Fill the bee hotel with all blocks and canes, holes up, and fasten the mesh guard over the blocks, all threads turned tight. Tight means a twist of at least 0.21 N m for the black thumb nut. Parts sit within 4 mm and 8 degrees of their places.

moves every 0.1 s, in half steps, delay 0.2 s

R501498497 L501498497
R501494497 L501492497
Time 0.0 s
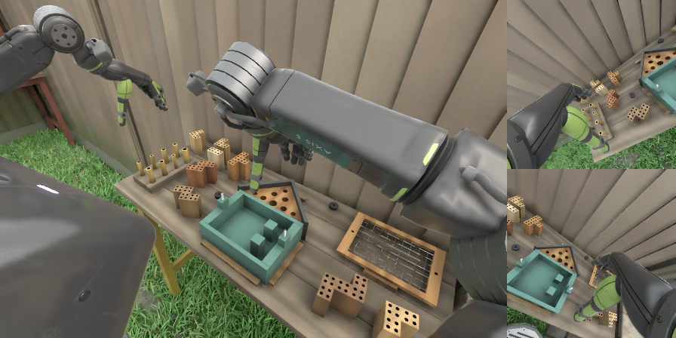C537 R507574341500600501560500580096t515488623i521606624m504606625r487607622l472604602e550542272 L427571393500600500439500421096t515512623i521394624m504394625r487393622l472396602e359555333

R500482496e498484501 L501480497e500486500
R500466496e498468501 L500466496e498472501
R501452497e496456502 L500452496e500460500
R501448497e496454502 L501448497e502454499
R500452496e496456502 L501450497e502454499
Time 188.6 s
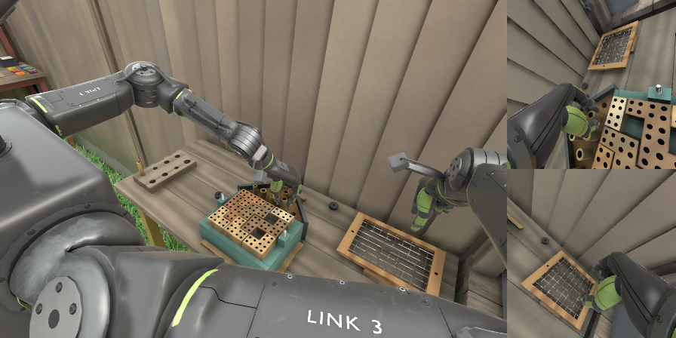C537 R585603342500600500545500589024t515520624i515574626m506544574r490540566l478539559e542540253 L520629375502600502401502486011t515468624i524444626m506441625r490457556l478458550e428556402

L497506500
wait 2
Lt501491498i499504498m500505498
L496500501t500497499i500502499m500502499
L496498501t500501500i500499500m500499500
L497492500t500503500i500497500m500497500
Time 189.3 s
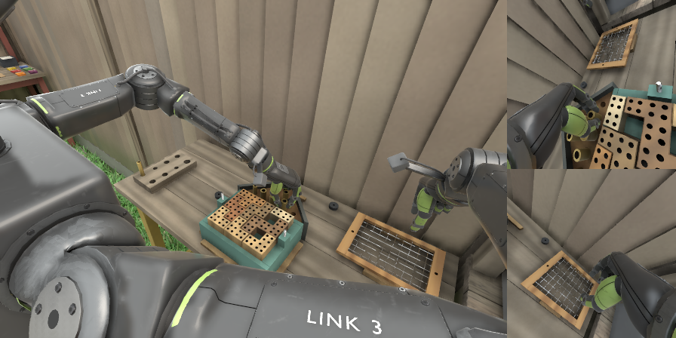C537 R585603342500600500545500589024t515520624i515574626m506544574r490540566l478539559e541540253 L520630375502600502401502486011t515468624i524444626m506441625r490457556l478458550e428557402

L497480500t500505500i500495500m500495500
L493464500t500510500i501487500m500489500r500501502l500501501
L467444509t500506500i500488500m500492500r500502506l501502505
L438434521t500502500i499492500r500502504l500502504e449452528
L409452532r500502506l501502506e421454538
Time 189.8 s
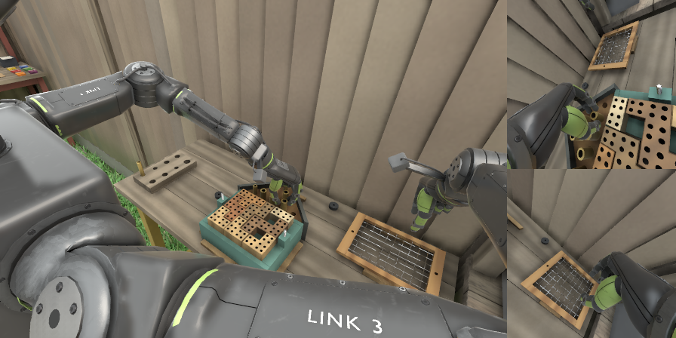C537 R586603342500600500545500589024t515520624i515574626m506544574r490540566l478539559e541540253 L519625375502600502401502486028t515476624i524435626m506432625r490457557l478459551e425552404

L388476541r500501505
L381494544500500503500r500501505l501500504
L379500545r500500502l500500502
L381504544r500500501e383496524
L381504544498500501500l500500501e378494514
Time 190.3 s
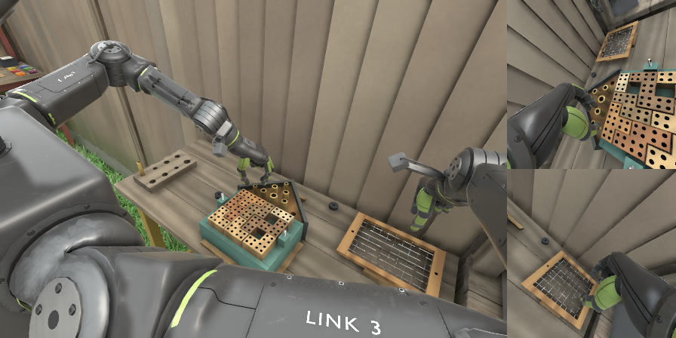C537 R585603342500600500545500589024t515520624i515574626m506544574r490540566l478539559e541540253 L489617387502600502401502486032t515476624i523430626m506430625r490460565l479461559e397546415

L379502545e372500503
L378504544e371504491
L379504542498500501500
L381502544
L381502544500500503500
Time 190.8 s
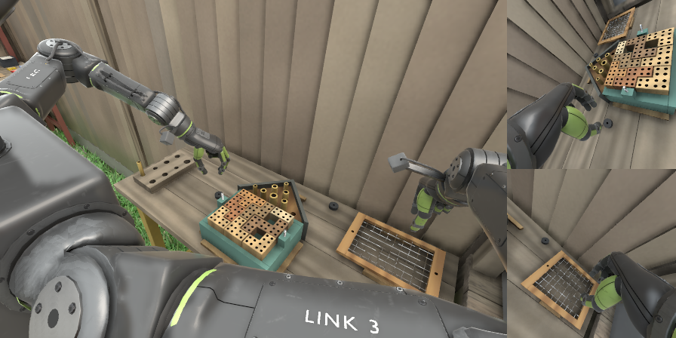C537 R585603342500600500545500589024t515520624i515574626m506544574r490540566l478539559e542540253 L456618400502600501401502486032t515476624i523430626m506430625r490460566l478461560e360546415

L381504544e371542441
L381504544
L379502545497502502500
L379502545
L381502544
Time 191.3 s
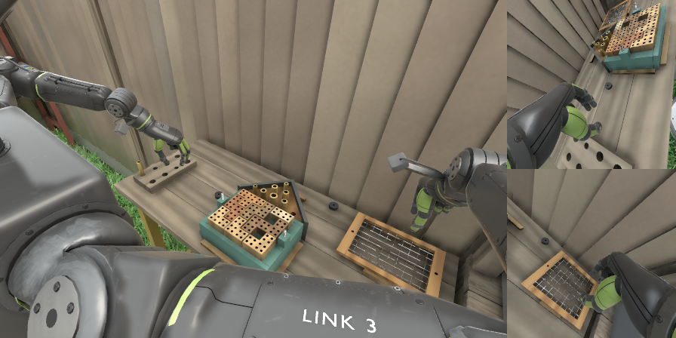C537 R585603342500600500545500589024t515520624i515574626m506544574r490540566l478539559e542540253 L427619411501600501401501486032t515476624i523430626m506430625r490460566l478461560e326558397

L387506542
L399512538
L435518523
L473518510
L491512504
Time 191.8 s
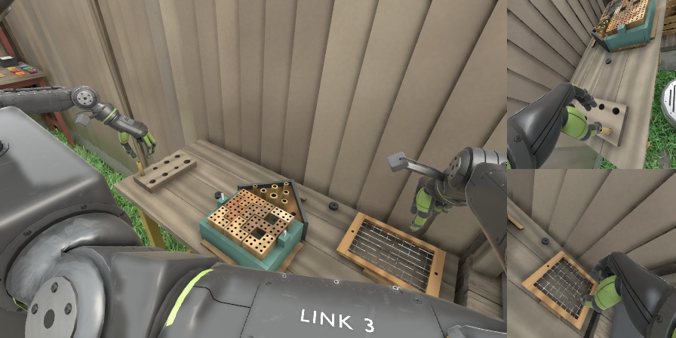C537 R585603342500600500545500589024t515520624i515574626m506544574r490540566l478539559e542540253 L397622422501600500401501486032t515476624i523430626m506430625r490460566l478461560e311567378

hold
hold
hold
hold
hold
L500498497
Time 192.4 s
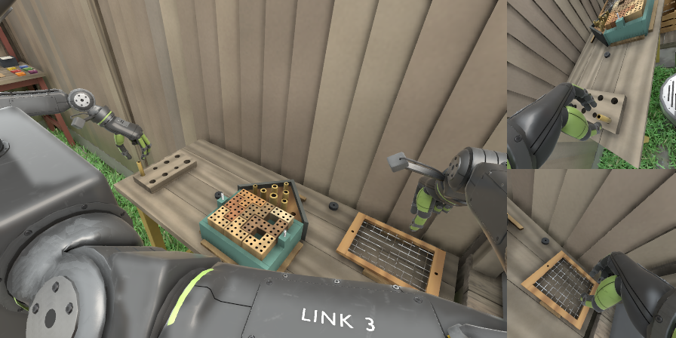C537 R585603342500600500545500589024t515520624i515574626m506544574r490540566l478539559e542540253 L396623423500600500401500486032t515476624i523430626m506430625r490460566l478461560e311567378

L503498498
hold
hold
hold
L497518500t500495500i500506500m500505500
L497536500
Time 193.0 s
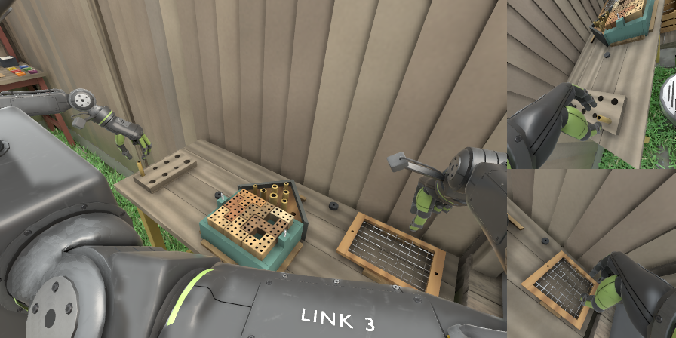C537 R585603342500600500545500589024t515520624i515574626m506544574r490540566l478539559e542540253 L397623423500600500401500487032t515476624i523430626m506430625r490460566l478461560e311567379

L498538501t500495500i500506500m500505500
L497528500t500495500i500506500m500505500
L499514498t500496500i500506500m500505500
Lt500496500i500506500m500505500
L499498498t500496500i500507500m500505500
